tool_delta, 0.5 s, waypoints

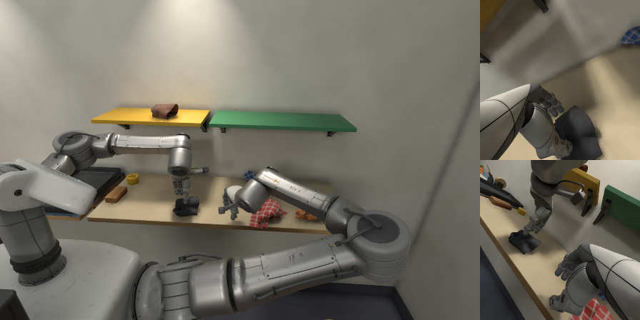R -26 553 743, -9 95 29, -30 -31 90, 38, tips 14 24 134, 25 78 136, 6 78 135, -11 79 131. L -214 556 840, 0 100 1, 34 1 -94, 56, tips 13 -15 134, 25 -87 136, 7 -87 136, -12 -87 132. Base. Camera 622, 1 42 91, 100 -2 0

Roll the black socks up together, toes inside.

R500500501501500502499t500501500i500500499m500499500 L499502494500500500501t500500500i500500500m500500500 B500500500
